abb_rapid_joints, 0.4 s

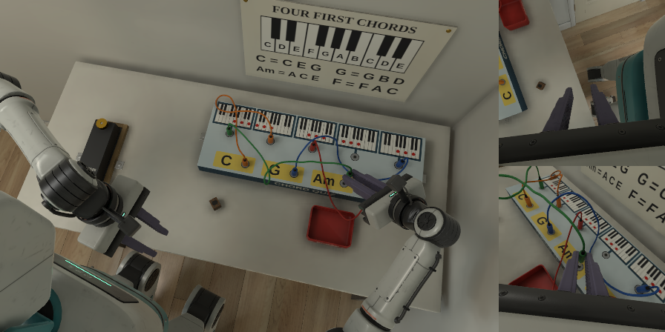R joints 48 49 -16 67 88 -90 121, 591 -366 109, 36 61 -71, 86 -51 -1, 14. L joints 103 15 -71 121 -70 85 22, 251 -51 222, -4 -30 -95, -100 -3 6, 36. Torso joints 256. Base. Camera 246 -295 994, 28 18 -94, 45 -89 -3
T_ROB_R: MoveAbsJ [48.1,48.6,-15.8,67.3,87.9,-90.2,121.5], vmax, fine, tool0;
T_ROB_R: g_MoveTo 13.5;
T_ROB_L: MoveAbsJ [103.2,15.4,-70.6,120.6,-70.4,85.3,22.1], vmax, fine, tool0;
T_ROB_L: g_MoveTo 36.0;
Set_torso [255.9];
Set_base [0.0,0.0,0.0];

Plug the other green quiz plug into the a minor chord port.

T_ROB_R: MoveAbsJ [46.3,48.8,-15.2,68.1,88.0,-88.9,120.7], vmax, fine, tool0;
T_ROB_R: g_MoveTo 0.2;
